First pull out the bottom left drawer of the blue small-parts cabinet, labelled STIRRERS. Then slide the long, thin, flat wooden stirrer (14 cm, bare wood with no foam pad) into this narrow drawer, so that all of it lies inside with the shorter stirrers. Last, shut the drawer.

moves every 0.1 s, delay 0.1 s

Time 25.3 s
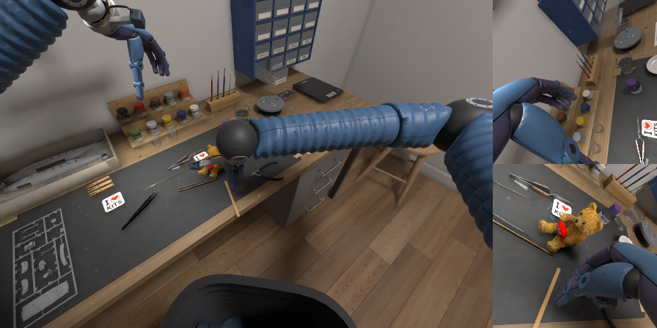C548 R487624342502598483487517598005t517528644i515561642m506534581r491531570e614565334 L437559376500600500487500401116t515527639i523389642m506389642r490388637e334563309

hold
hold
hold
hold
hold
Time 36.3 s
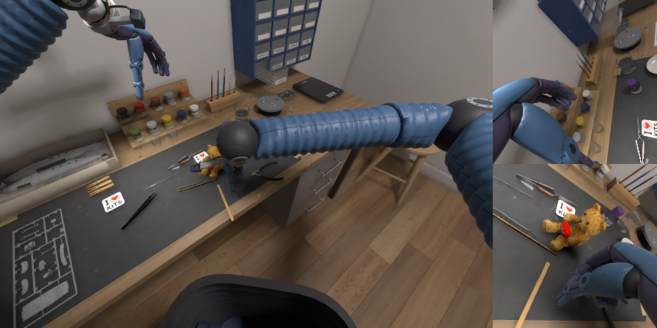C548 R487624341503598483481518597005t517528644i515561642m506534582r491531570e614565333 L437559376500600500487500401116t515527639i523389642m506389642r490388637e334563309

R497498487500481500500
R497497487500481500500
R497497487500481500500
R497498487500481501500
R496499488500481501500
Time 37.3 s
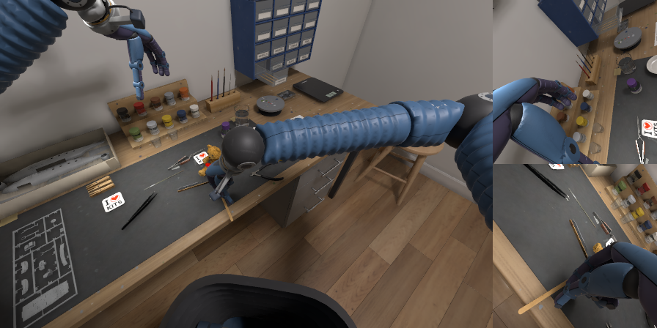C548 R483625330514598490423518561005t517528644i515561642m506534582r491531570e617562333 L437559376500600500487500401116t515527639i523389642m506389642r490388637e334563309

R496500491499485501500
R498501493500489500500
R500503497500493500500
R503505500500496500500
R508503504
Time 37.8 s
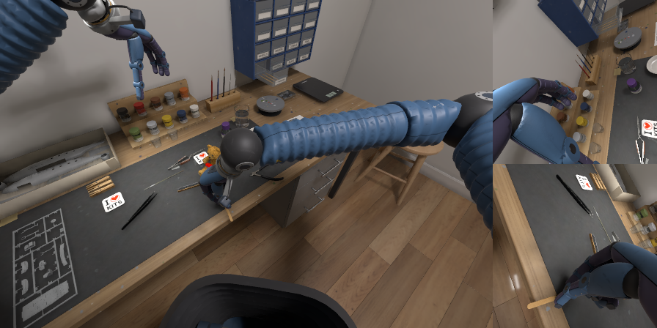C548 R481626326516598493410518540005t517528644i515561642m506534582r491531570e616562333 L437559376500600500487500401116t515527639i523389642m506389642r490388637e334563309

R513500508
R517500512
R520500514
R522499516
R522499516
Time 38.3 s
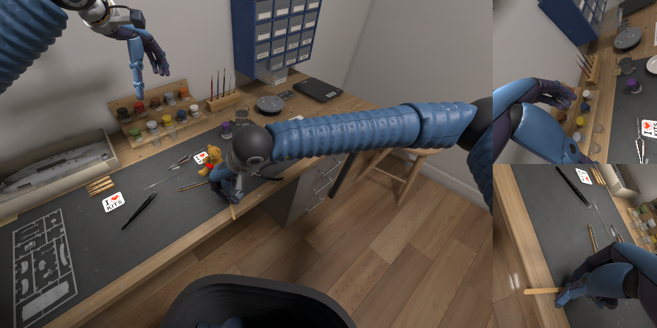C548 R487627331516598493409518539004t517528644i515560642m506534582r491531570e623562330 L437559376500600500487500401116t515527639i523389642m506389642r490388637e334563309

R520499514i499501501
R516499511
R508495506500502500500i499502501
R502491503500505500500i500502500
R498491503500510500500i500500499e497496503
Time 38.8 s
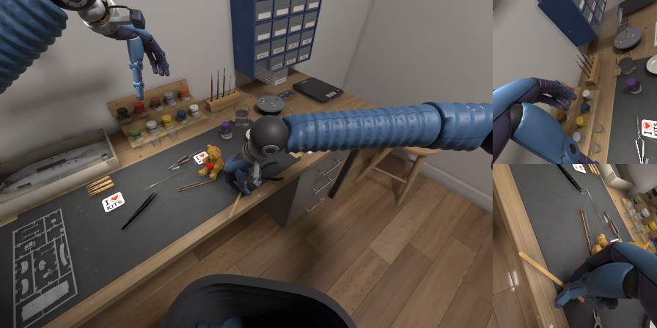C548 R495627338516598493410517540005t517528644i515561643m506534582r491531570e631561325 L437559376500600500487500401116t515527639i523389642m506389642r490388637e334563309

R498494505500515500500e494497504
R499496507501517500500i500499500
R499495507501518500500
R498496508500518500500
R496497509500518500500
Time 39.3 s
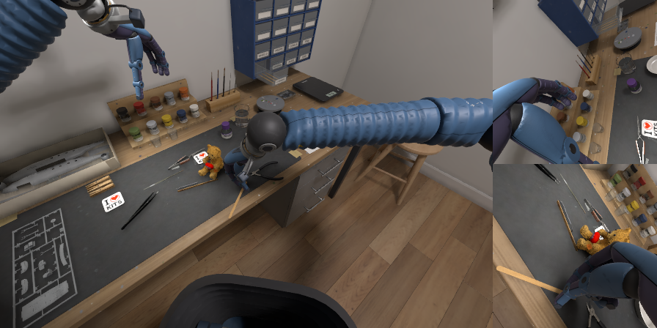C548 R494624341514598489423517562005t517528644i515561642m506534582r491531570e629559326 L437559376500600500487500401116t515527639i523389642m506389642r490388637e334563309

R495499509501518500500
R495499510501517500500t498494499
R495499510500517500500
R495499510500518500500
R495499510500518500500
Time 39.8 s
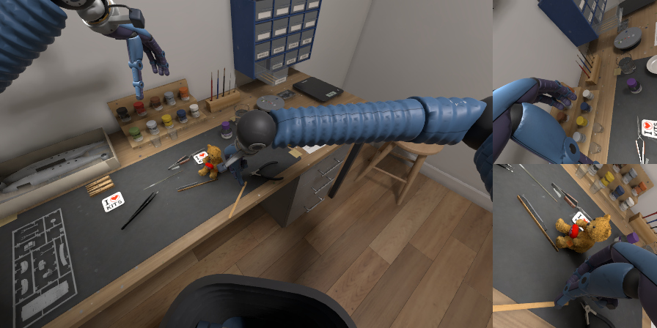C548 R492624346510599486445517581006t517527644i515561642m506534582r491531570e623561329 L437559376500600500487500401116t515527639i523389642m506389642r490388637e334563309

R495499510501518500500
R494499510501517500500
R494500510500516500500
R493503509500513500500
R493505507501509500500
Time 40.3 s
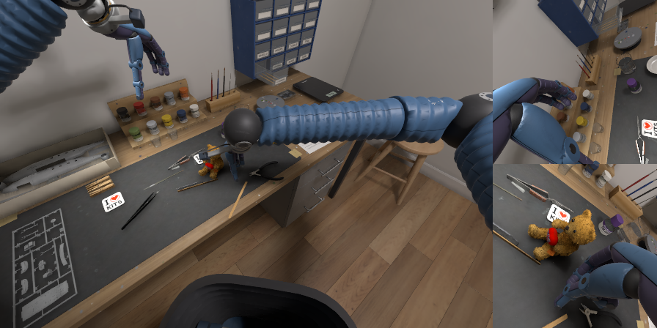C548 R488624352504598483477518596007t517526644i515561642m506534582r491531570e616562333 L437559376500600500487500401116t515527639i523389642m506389642r490388637e334563309

R497503504
R499499501500501500500t499496498
hold
Rt499495498
R501498497
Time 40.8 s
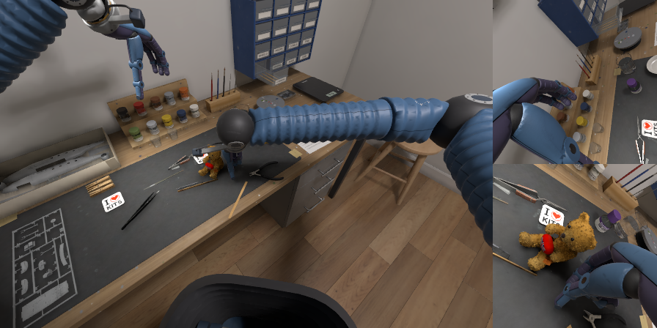C548 R486626355503598483485517597005t517527644i515561642m506534582r491531570e613564334 L437559376500600500487500401116t515527639i523389642m506389642r490388637e334563309

R501494488500499500500
R500491476500497500500
R499492462501493500500
R499496452500491500500
R499499448500490500500
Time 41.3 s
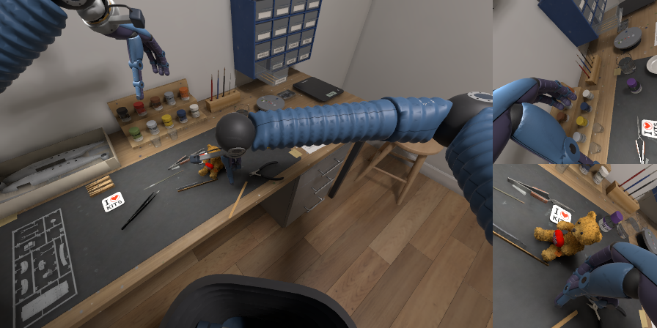C548 R486624345504599484480517596005t517528644i515561642m506534582r491531570e613563334 L437559376500600500487500401116t515527639i523389642m506389642r490388637e334563309

R499500449500490500500
R500503458500492500500
R500505471499494500500
R502506484
R504506492
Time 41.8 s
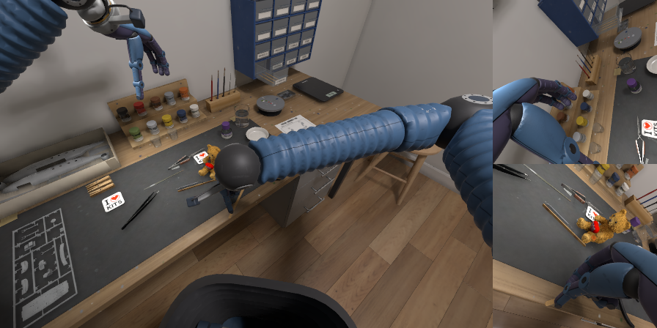C548 R485625324506599485466516593005t517528644i515561642m506534582r491531570e612564335 L437559376500600500487500401116t515527639i523389642m506389642r490388637e334563309

R507503496500498500500
R508500497500497500500
R506499498500495500500
R504499498500494500500
R503499499500494500500
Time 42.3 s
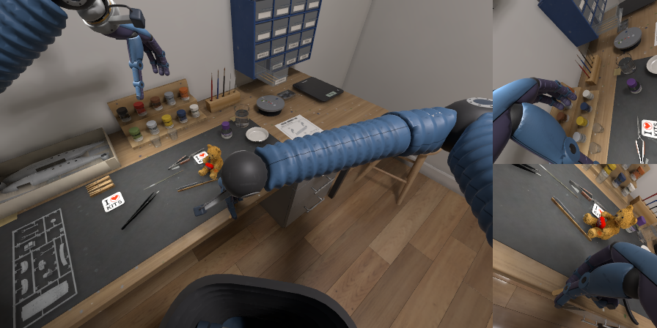C548 R488627320507599484460517590005t517528644i515561642m506534582r491531570e615565333 L437559376500600500487500401116t515527639i523389642m506389642r490388637e334563309

R503499499500494500500
R503498498500494500500
R503498498500494500500
R503499499500494500500
R503499499500494500500
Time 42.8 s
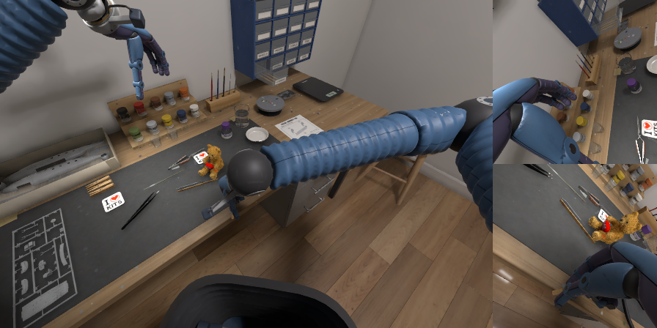C548 R489627320509599485451517585005t517528644i515561642m506534582r491531570e618564332 L437559376500600500487500401116t515527639i523389642m506389642r490388637e334563309

R503498499500494500500
R503498499500494500500
R503499499500494500500
R503499499500494500500
R503498499500494500500
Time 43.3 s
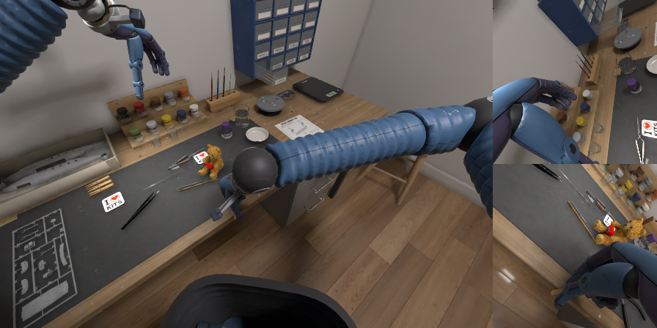C548 R490627320511599486442517580005t517528644i515561642m506534582r491531570e621563330 L437559376500600500487500401116t515527639i523389642m506389642r490388637e334563309

R503498499500494500500
R503499499500494500500
R503499499500494500500
R503499499500494500500
R503499499500494500500
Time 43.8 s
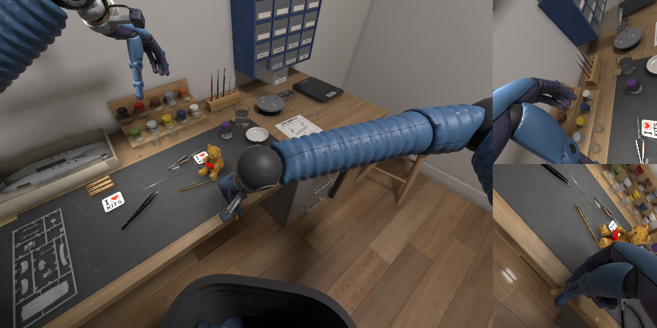C548 R492627320512598488434517573005t517528644i515561642m506534582r491531570e624561329 L437559376500600500487500401116t515527639i523389642m506389642r490388637e334563309

R503498499500494500500
R503498499500494500500
R503499499500494500500
R503499499500494500500
R503498500500494501500
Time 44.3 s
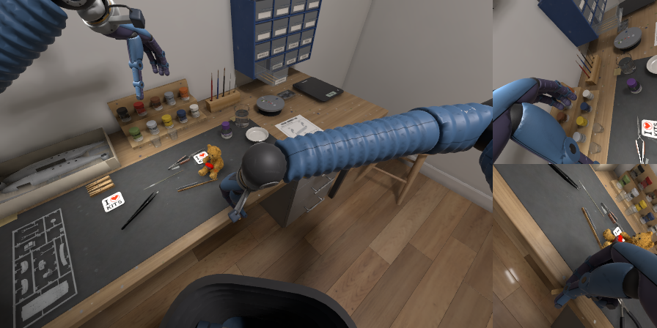C548 R493627320514598489425518564005t517528644i515561642m506534582r491531570e626560328 L437559376500600500487500401116t515527639i523389642m506389642r490388637e334563309

R503499500500495500500
R503499499500495500500
R503498499500494500500
R503498500500494500500
R502498500500495500500
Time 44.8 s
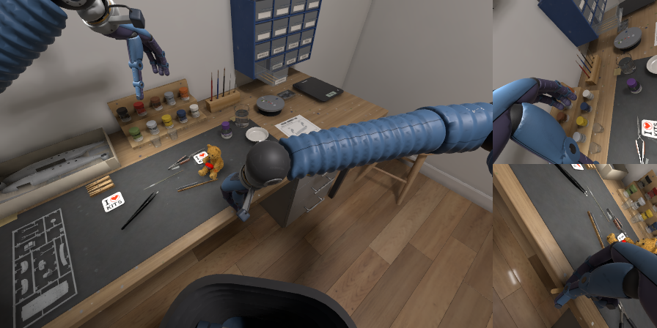C548 R494627321515598491419517556005t517528644i515561642m506534582r491531570e628559327 L437559376500600500487500401116t515527639i523389642m506389642r490388637e334563309

R500494501500499500500
R498490503500504500500
R497490507500511500500
R497493511500516500500
R498495513500518500500
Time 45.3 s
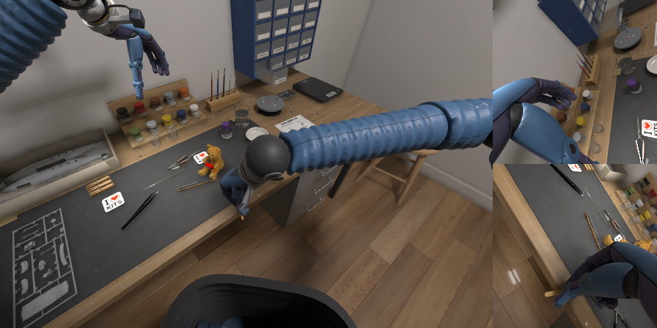C548 R494625323515598490421518558005t517528644i515561642m506534582r491531570e628558327 L437559376500600500487500401116t515527639i523389642m506389642r490388637e334563309

R498496514500519501500
R497497516501520501500
R496498519501520500500t498494499
R495498520500519500500e485499508
R495499520500519500500e485499508
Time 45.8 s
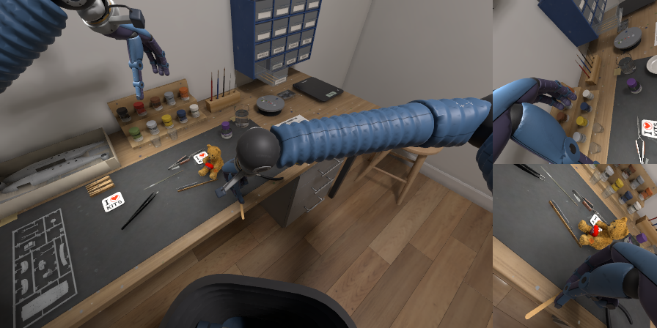C548 R492624331510599486446517582005t517527644i515561642m506534582r491531570e623559330 L437559376500600500487500401116t515527639i523389642m506389642r490388637e334563309

R495499520501520500500e484502508
R495499520501520500500e484505507
R496499519501519500500e484507506
R495500519501517500500e484505507
R494503517500514500500e484505507
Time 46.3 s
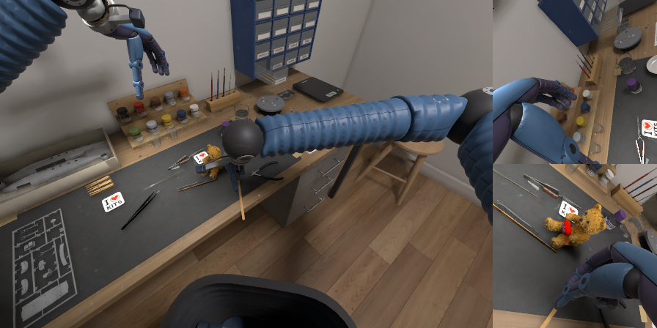C548 R488624342504599483479517596007t517526644i515561642m506534582r491531570e616560333 L437558376500600500487500401116t515527639i523389642m506389642r490388637e334563309

R495505516500510500500e487507505
R497502510
R500501502t499496498
hold
hold
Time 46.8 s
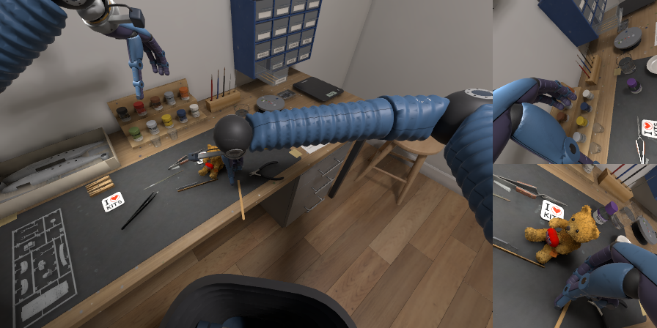C548 R486626349501599483493517598007t517526644i515561642m506534582r491531570e612561335 L437559376500600500487500401116t515527639i523389642m506389642r490388637e335563309

R507498498
R512499497
R512501495500501500500
R509502493
R505501491
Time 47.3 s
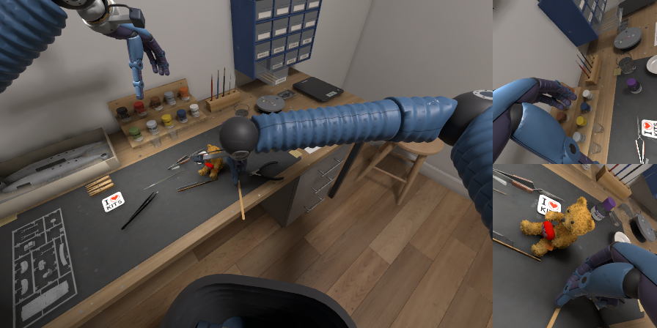C548 R490626348501599483494517598005t517528644i515561642m506534582r491531570e615562333 L437559376500600500487500401116t515527639i523389642m506389642r490388637e334563309

R503500489
R502499487
R502499488
R501496494
R501493500
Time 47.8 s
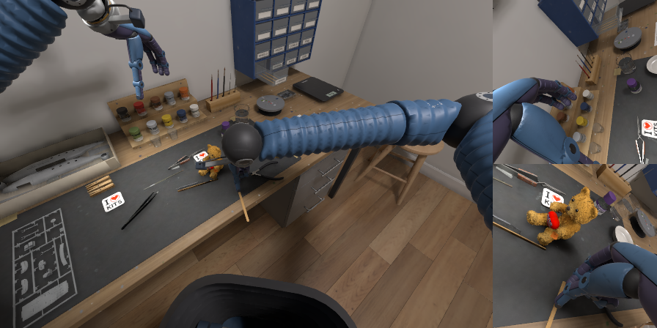C548 R491627343501599483494517598005t517528644i515561642m506534582r491531570e616562333 L437559376500600500487500401116t515527639i523389642m506389642r490388637e334563309

R500490502
R500490502
R500493501
hold
hold
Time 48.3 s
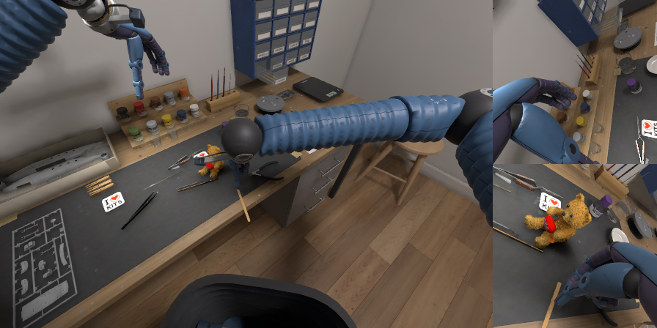C548 R491624344501599483494517598005t517528644i515561642m506534582r491531570e616560333 L437559376500600500487500401116t515527639i523389642m506389642r490388637e334563309

hold
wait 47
R504493499497502502500
R508488498494506505500
R512489495492510508500
R514492492490512510500
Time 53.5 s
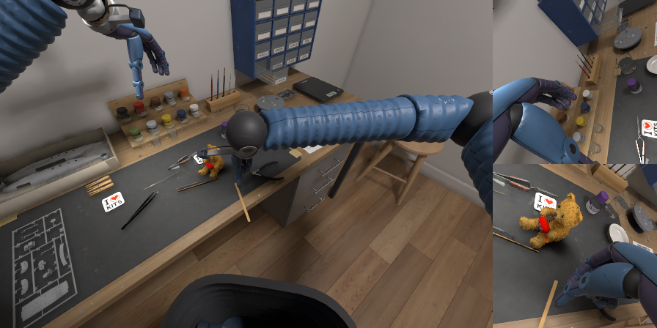C548 R492621343497598479497521598005t517528644i515561642m506534582r491531570e619560332 L437559376500600500487500401116t515527639i523389642m506389642r490388637e334563309

R516495491488512511500
R517496490488513511500
R517497489487513511500
R517496489487513511500
R517497490488514511500
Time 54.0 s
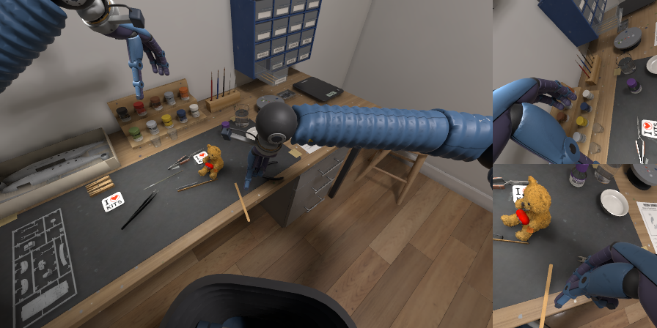C548 R499619338472588463513542590005t517528644i515561642m506534582r491531570e634569322 L437559376500600500487500401116t515527639i523389642m506389642r490388637e334563309

R517498489488514511500
R517498488488513511500t499494499
R517498488488513511500
R516499489488513511500
R513501489487513512500
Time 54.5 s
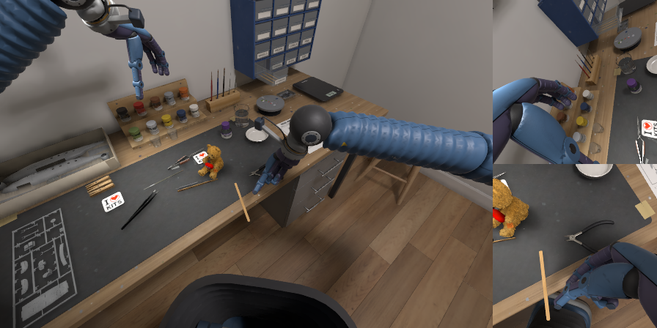C548 R506617332443568455523566571006t517526644i515561642m506534582r491531570e649578308 L437559376500600500487500401116t515527639i523389642m506389642r490388637e334563309

R509505489487513512500
R505509490488513511500
R504511490488513511500
R504511490488513511500
R503510489488514511500
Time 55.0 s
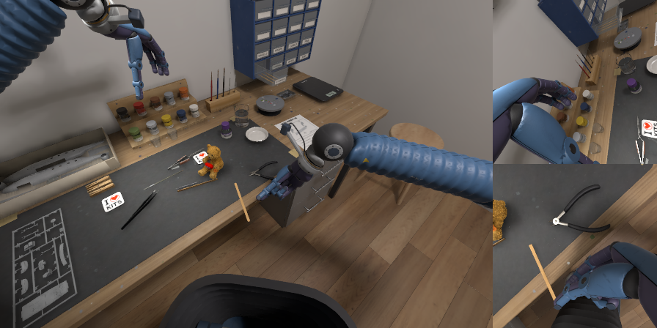C548 R509620327420544459522585548007t517526644i515561642m506534582r491531570e659588293 L437559376500600500487500401116t515527639i523389642m506389642r490388637e334563309

R503510489488514511500e513516472
R503511488488513512500e513515471
R503511488488513512500
R503511488487513511500
R501510489488513511500
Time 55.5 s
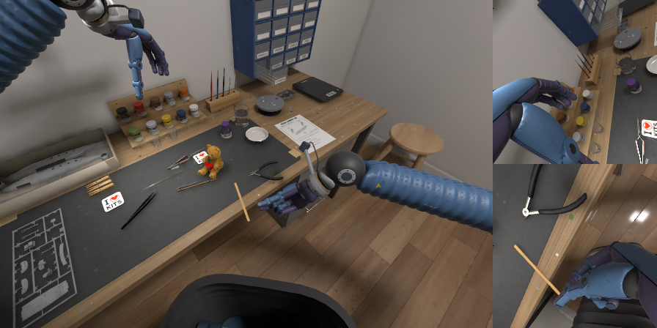C548 R509625322405518474512597522007t517526644i515561642m506534582r491531570e666596278 L437559376500600500487500401116t515527639i523389642m506389642r490388637e333563309

R497511491488513511500
R494511493489513510500
R492509496491510508500
R492507498494507506500
R495503499497504504500
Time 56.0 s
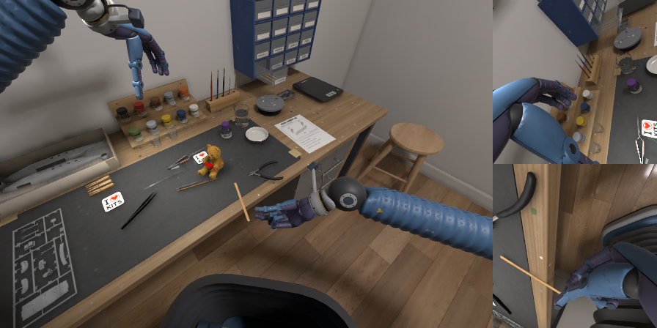C548 R506630320400499492498600503007t517526644i515561642m506534582r491531570e668605266 L437558376500600500487500401116t515527639i523389642m506389642r490388637e333563309

R499500499
hold
hold
R493499499499500500500t499497499i500498500
R485500498
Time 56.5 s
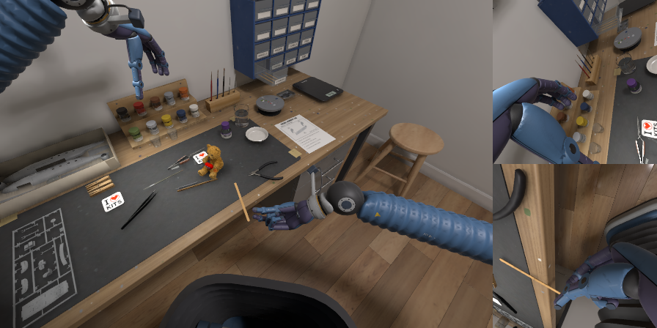C548 R505631320400495496495600500006t517526644i515561642m506534582r491531570e668607265 L437558376500600500487500401116t515527639i523389642m506389642r490388637e334563309

R483500498
R486500498
R493499498
hold
hold
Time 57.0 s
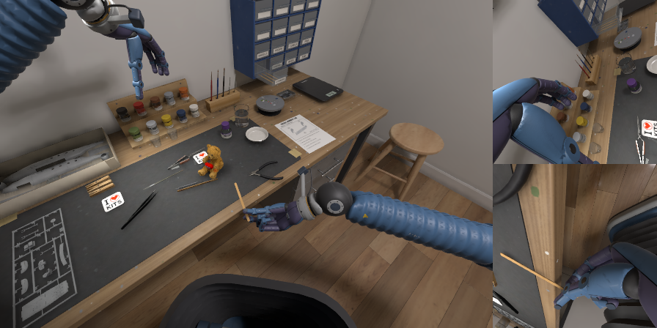C548 R498631319400495496495600499005t517527644i515560642m506534582r491531570e663611270 L437559376500600500487500401116t515527639i523389642m506389642r490388637e334563309

hold
Rt499501498i500498500
Rt499505498i500494500
R500499499t499505498
Rt498504498i500494500
Rt498503498i500494499
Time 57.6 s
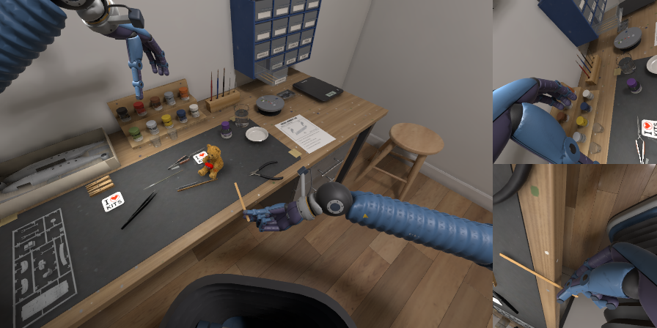C548 R498631319400495496495600499000t518536643i515555643m506535582r491531570e663611270 L437559376500600500487500401116t515527639i523389642m506389642r490388637e334563309

Ri500494500m500500499
Rt499502499i500496498
Rt499507499i501491496m500500497r500500498
Rt500512498i502487493m500500496r500500496
Rt500513498i502486494
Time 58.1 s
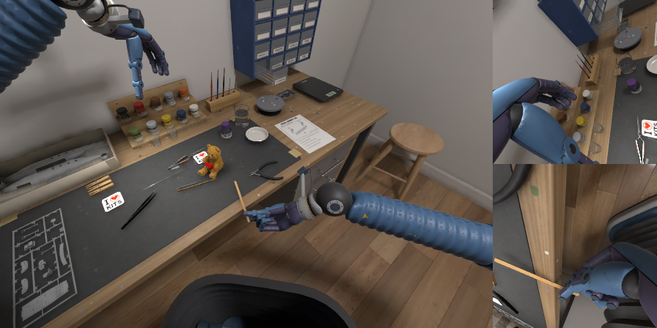C548 R498631319400495496495600499000t516539643i515552642m506535581r491531569e663611270 L437559376500600500487500401116t515527639i523389642m506389642r490388637e334563309

R501497499t500514498m500500496r500500496
R501490500t500514498m500500496r500501496e501494504
R503481500
R505471502m500500496r500501497
R507465504i502486494r500501497
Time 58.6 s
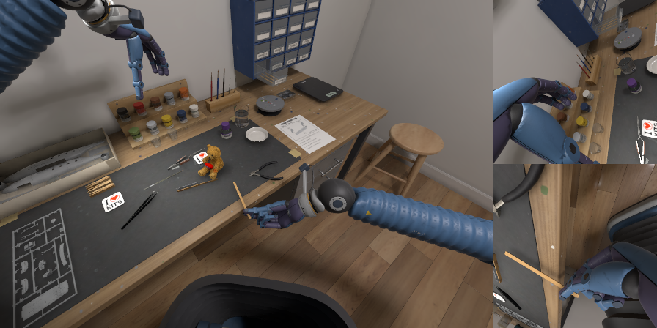C548 R499628320400495496495600499000t517540643i515552642m506535579r491532563e664608271 L437559376500600500487500401116t515527639i523389642m506389642r490388637e334563309

R509466506
R510474507m500500496r500501497
R507485505
Rr500502498
R500498499m501500496
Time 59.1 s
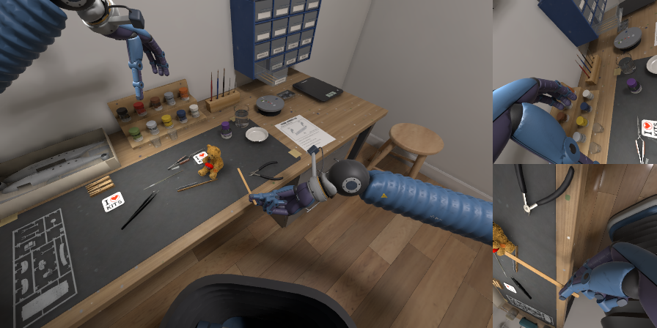C548 R503614323400495496495600499000t517540643i515552642m506535576r491534559e667602273 L437559376500600500487500401116t515527639i523389642m506389642r490388637e334563309

hold
hold
hold
R505490507501500497500
R509481516503499494500
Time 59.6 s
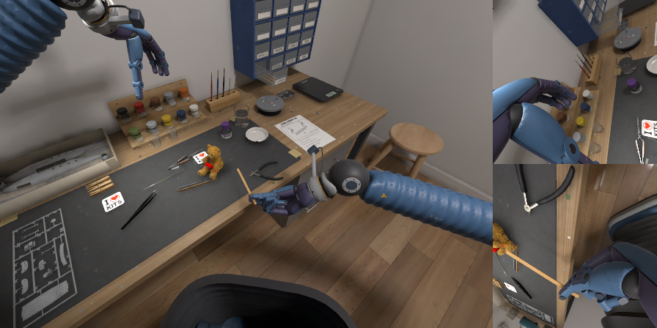C548 R503614323400495496495600499000t517540643i515552642m507535575r491535558e667602273 L437559376500600500487500401116t515527639i523389642m506389642r490388637e334563309

R512474527505497490500e498474523
R513470534506496487500e495469530
R513468538507496485500e491467534
R511469539507497484500e488467535
R510470540507497484500
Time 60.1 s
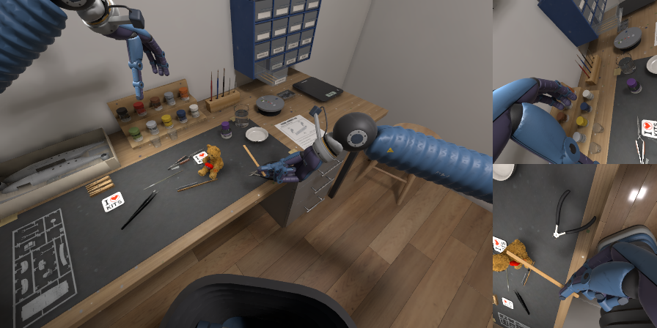C548 R509601340402518491517598510000t517540643i515552642m507535575r491535558e665588284 L437559376500600500487500401116t515527639i523389642m506389642r490388637e334563309

R511471539507496484500
R510475539507496483500
R509479540508496483500
R508482541508496484500
R509484541508496484500e479470527
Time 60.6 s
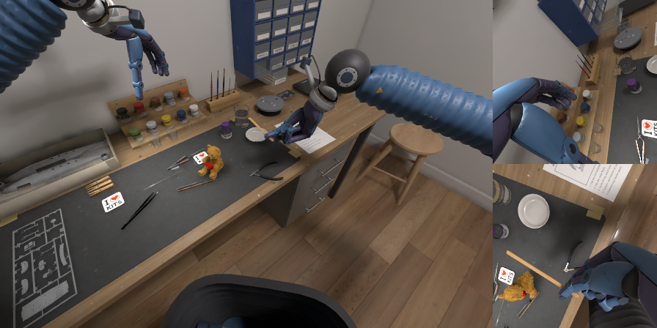C548 R515590361413548488544587524000t517540643i515552642m507535575r491535558e656571302 L437559376500600500487500401116t515527639i523389642m506389642r490388637e334563309

R508485540507497483500
R508485540508497483500
R508485540508496484500
R508485540508496484500
R507486540508497483500
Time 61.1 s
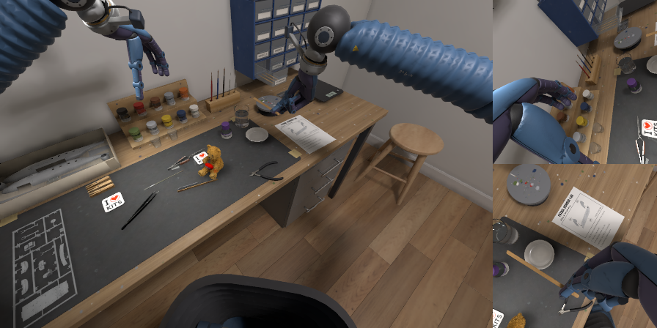C548 R520584384432572490564566539000t517540643i515552642m507535575r491535558e645556315 L437559376500600500487500401116t515527639i523389642m506389642r490388637e334563309

R507486540508497483500
R507486540508496484500
R507486539508496484500
R507487539508496483500
R507487540508496483500
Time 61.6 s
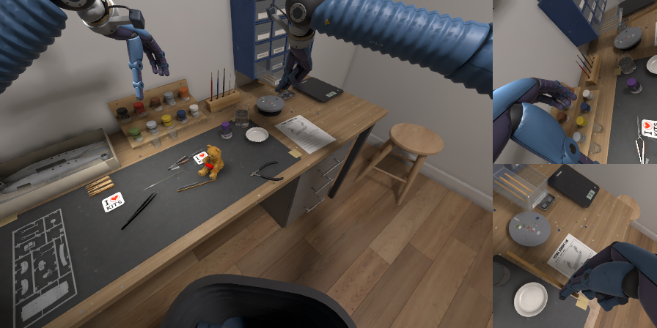C548 R525578406457590497577538551000t517540643i515552642m507535575r491535558e632542324 L437559376500600500487500401116t515527639i523389642m506389642r490388637e334563309

R507487540508497484500
R507488540508497484500
R507492543508496484500
R507497547508496486500
R507502550507497488500
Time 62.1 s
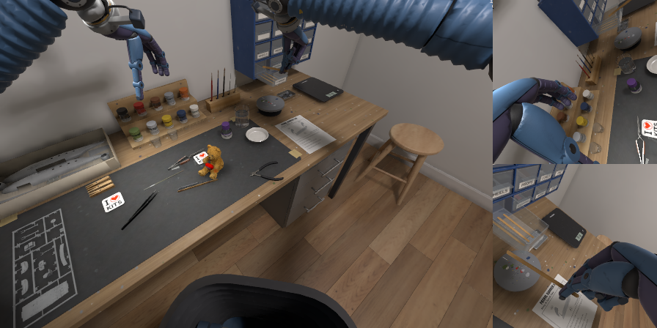C548 R530573429485599507580508560000t517540643i515552642m507535575r491535558e616530331 L437559376500600500487500401116t515527639i523389642m506389642r490388637e334563309

R507507551505498490500
R506508550505498491500
R505508547505497492500
R504507538505498493500
R504505527504499495500
